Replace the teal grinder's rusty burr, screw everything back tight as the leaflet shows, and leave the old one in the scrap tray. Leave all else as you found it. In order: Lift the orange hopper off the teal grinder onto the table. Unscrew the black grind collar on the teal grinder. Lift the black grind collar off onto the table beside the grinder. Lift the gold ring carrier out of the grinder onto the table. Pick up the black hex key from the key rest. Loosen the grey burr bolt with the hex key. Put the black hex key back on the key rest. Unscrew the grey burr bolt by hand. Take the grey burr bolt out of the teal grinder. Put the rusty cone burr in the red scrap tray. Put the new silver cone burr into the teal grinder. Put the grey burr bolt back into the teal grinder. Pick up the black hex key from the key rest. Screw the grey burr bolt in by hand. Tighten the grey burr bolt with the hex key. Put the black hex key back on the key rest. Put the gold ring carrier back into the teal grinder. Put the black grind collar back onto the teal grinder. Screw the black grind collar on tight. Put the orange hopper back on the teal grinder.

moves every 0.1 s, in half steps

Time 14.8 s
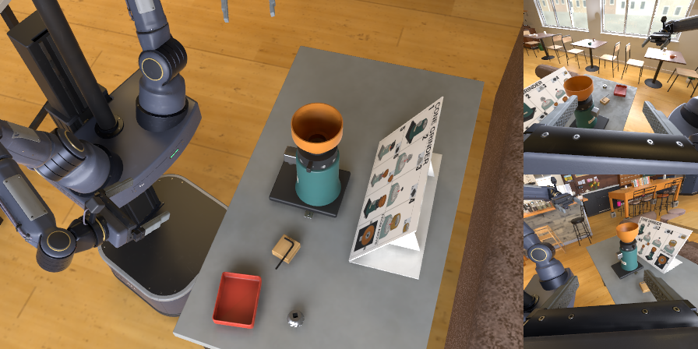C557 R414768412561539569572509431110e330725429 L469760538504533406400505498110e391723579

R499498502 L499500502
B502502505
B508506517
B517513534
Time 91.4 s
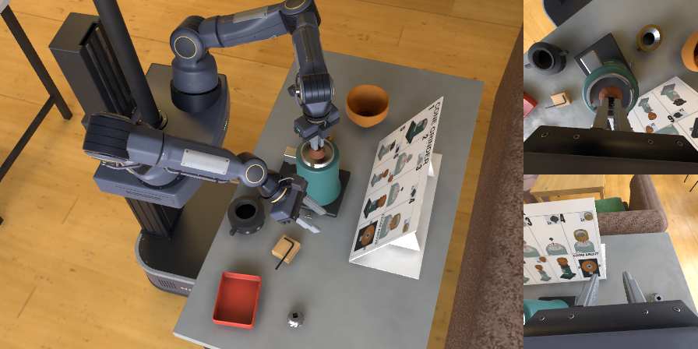C557 R507813415566572479469500405040e402728424 L508820477500600500584500555008e501774553

L500498503500432500500e498496499
L500498503500400500500
L500498503501386498500
L500498503501384498500
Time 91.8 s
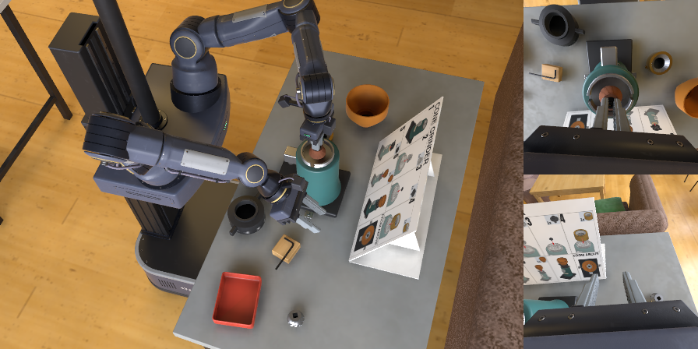C557 R507813415566572479469500405040e402729424 L508820476499600500537500593008e501772554

L500498503500384497500e496486502
L500498503500384497500
R497498503 L500498503500386500500
L500498503500382500500
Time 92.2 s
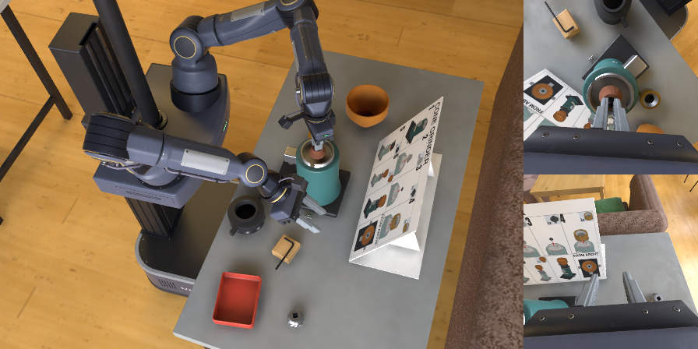C557 R507813415566572479469500405040e402728424 L508820476499600500459499591008e499769554

L500498503501382498500
L500498503501384498500
L500498503500384497500e493484499
L500498503500386497500
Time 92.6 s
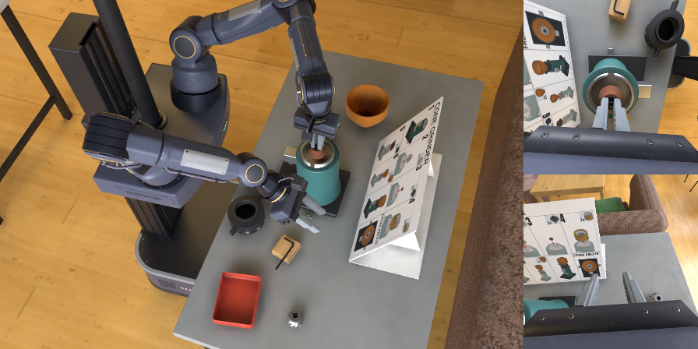C557 R507813415566572479469500405040e402728424 L508820476499600500405499532008e498765554

L500498503498384499500
L500498503500382500500
L500498503501384498500
L500498503501386498500
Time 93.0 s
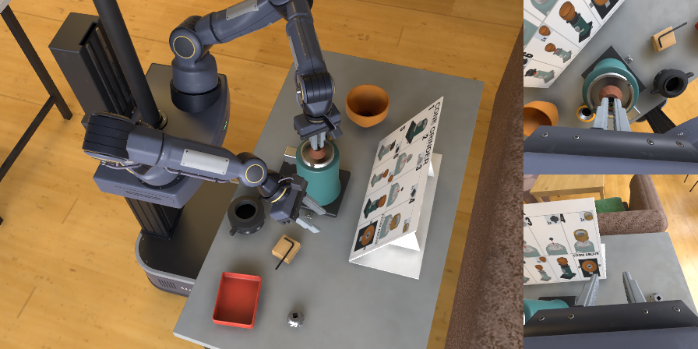C557 R507812415566572479469500405040e402728424 L508820476499600500412499452008e495760554

L500498503501386498500
L500498503500384500500
L500498503501384498500e488482495
L500498503501386498500
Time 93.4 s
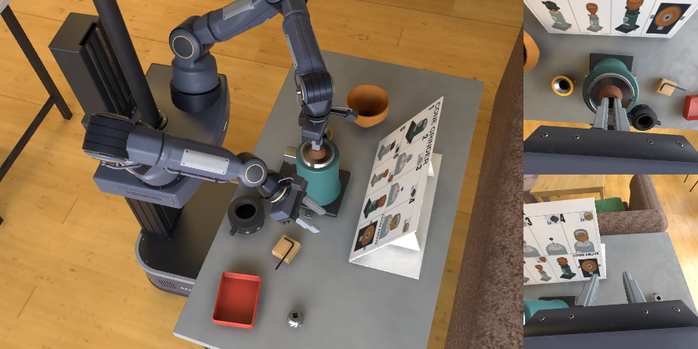C557 R507812415566572479469500405040e402728424 L508820476499600500474500404008e493755553

L500498503500384497500
L500498503500384497500
L500498503501384498500
L500498503500384500500
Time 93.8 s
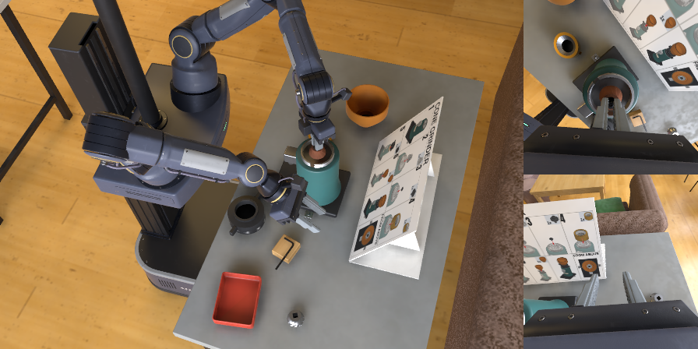C557 R507812415566572479469500405040e402728424 L508820476500600500552500415008e489751552

L500498503500384500500
L500498503500384500500
L500498503501384498500
L500498503501408498500
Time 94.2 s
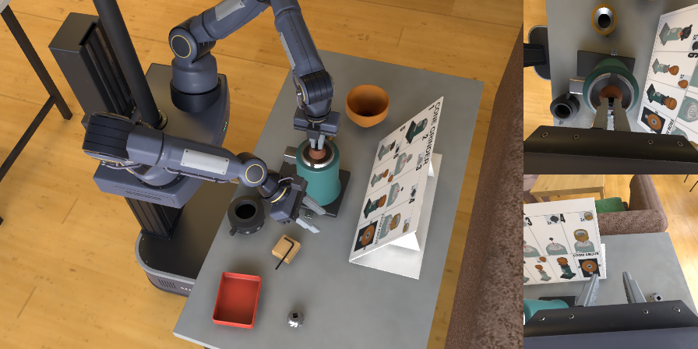C557 R507812415566572479469500405040e402728424 L508820476500600500598500479008e485746550

L500498503501450498500
hold
hold
L500498503498502499512
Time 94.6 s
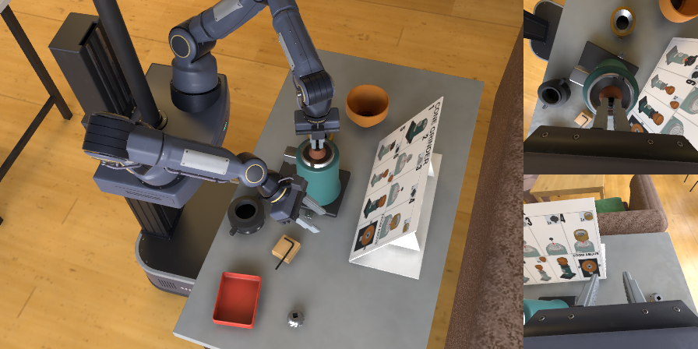C557 R507812415566572479469500405040e402728424 L508820476500600501600500501008e484745549

hold
hold
hold
L497498500500508500500
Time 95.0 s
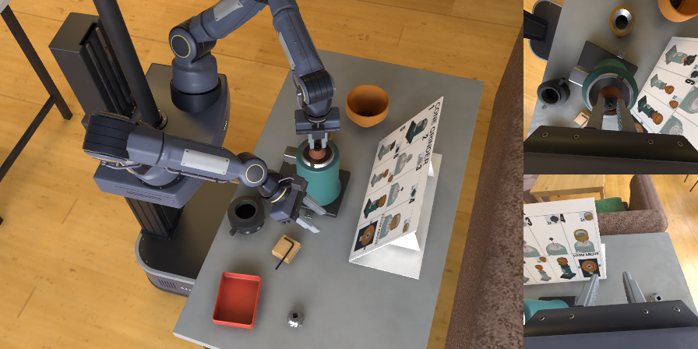C557 R507812415566572479469500405040e402728424 L509820477500600500600500501020e484745549

L497498500500546500500e515516504
L497498503500586500500
L499498504500608500500
L497496503500616500500
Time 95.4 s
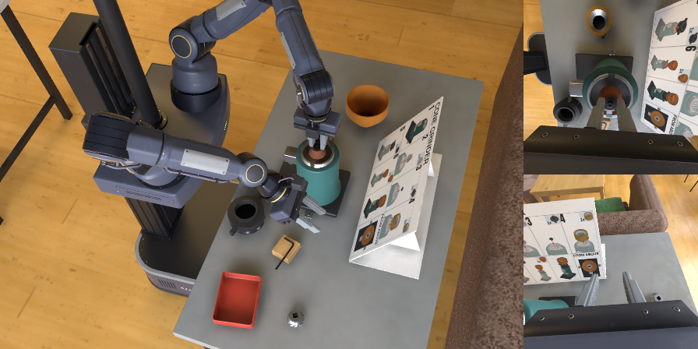C557 R507812415566572479469500405040e402728424 L508820477500600500588500453020e487748551

L497498500500614500500
L499498502500616500500
L499500502500614500500
L499500502500614500500
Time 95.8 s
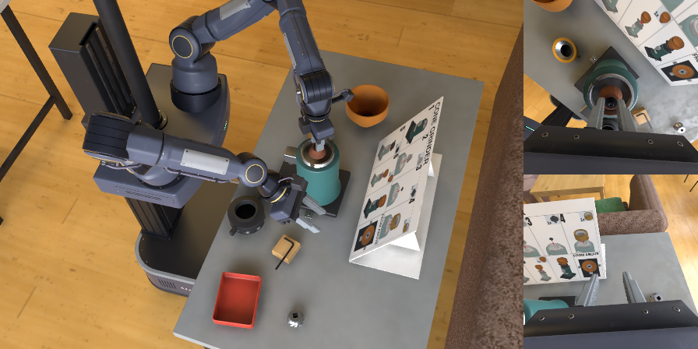C557 R507812415566572479469500405040e402728424 L508820476500600500525500403020e490752552

L499498502500614500500
L499498502500614500500
L497500503500616500500e519530505
L497500503500614500500
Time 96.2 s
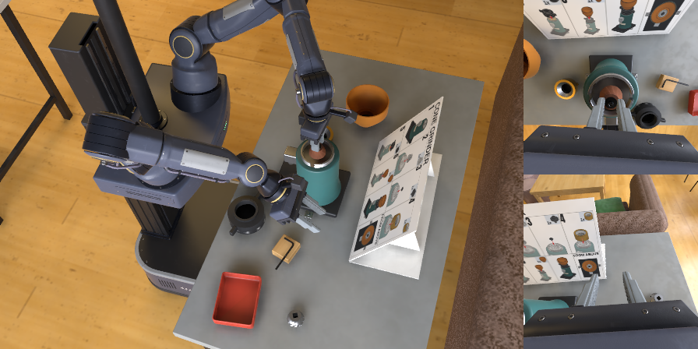C557 R507812415566572479469500405040e402728424 L508820476500600500448500415020e493757553

L499500502499616502500
L499498502499612502500
L499498502500614500500
L496498502500616500500
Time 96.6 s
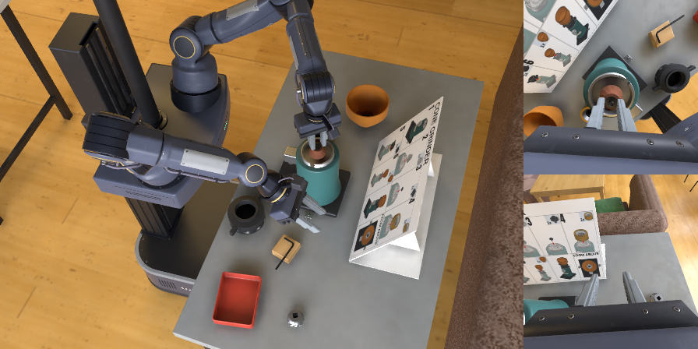C557 R507812415566572479469500405040e402728424 L508820477500600500402500479020e496762554

L499498502500616500500
L497500503500614500500
L499498502500616500500e512526502
L497500503500614500500
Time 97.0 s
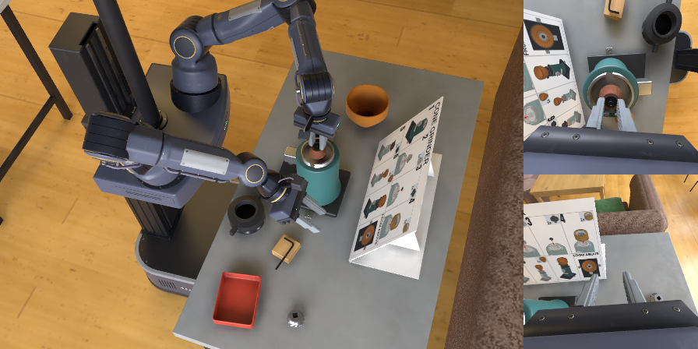C557 R507812415566572479469500405040e402728424 L508820477500600500418500557020e498766554

L499500502500616500500
L499498502500614500500
L499498502500616500500
L500498503500614500500e508524496
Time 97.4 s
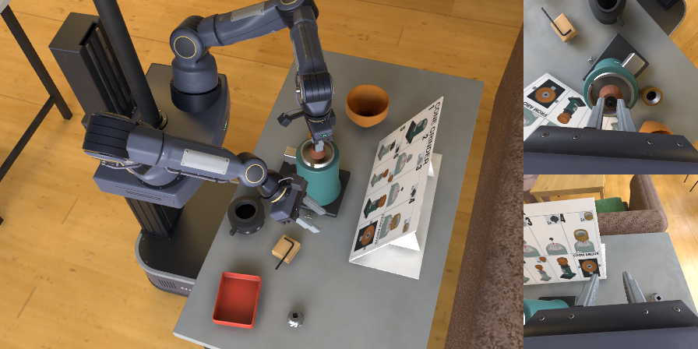C557 R507812415566572479469500405040e402728424 L508820476500600500485500599020e500769554

L497500503500616500500
L499500502500616500500
L499500502500614500500
L499500502500608500500
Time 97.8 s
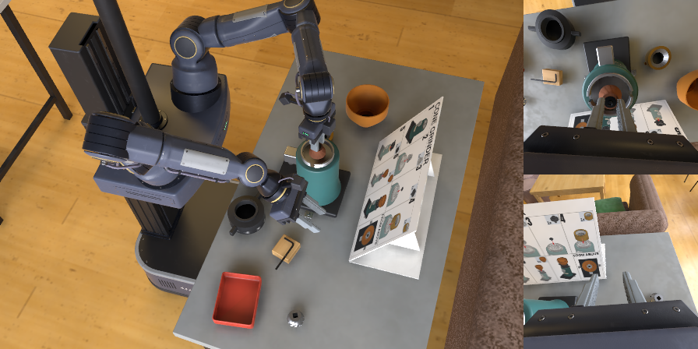C557 R507812415566572479469500405040e401728424 L508820477500600500562500578020e501773554

L497500503500568500500
L497500503500528500500
hold
L499498502500500500480
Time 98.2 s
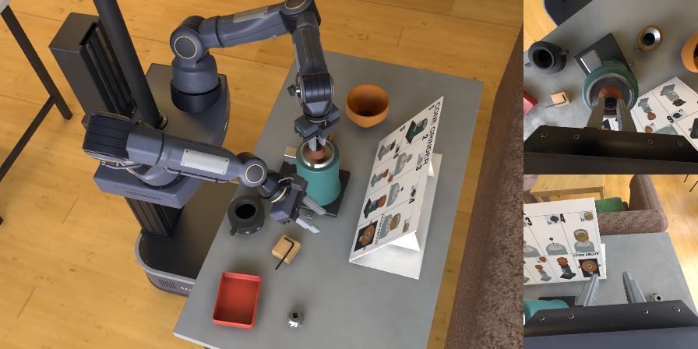C557 R507812415566572479469500405040e401728424 L508820477500600500583500556020e501774554

hold
hold
hold
hold
